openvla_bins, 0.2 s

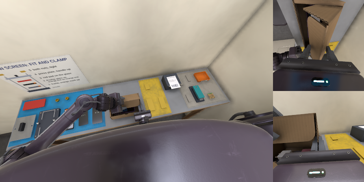R 20 82 754, -20 -85 49, 98 -18 9, 2. L -84 79 695, 36 11 93, -19 -96 19, 53. Base. Head -11 61. Camera 795, 0 -48 -88

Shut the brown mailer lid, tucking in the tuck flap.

128 128 128 128 128 128 42 128 128 128 128 128 128 122 128 128 128 128 128
